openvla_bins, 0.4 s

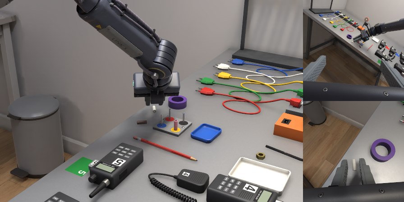R 7 -1 1137, -5 41 91, 100 -3 6, 23. L -491 -277 1154, 93 37 -2, -7 12 -99, 110. Camera 527, 0 -90 -43

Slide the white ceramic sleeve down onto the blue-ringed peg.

128 138 137 128 128 128 53 128 128 128 128 128 128 255
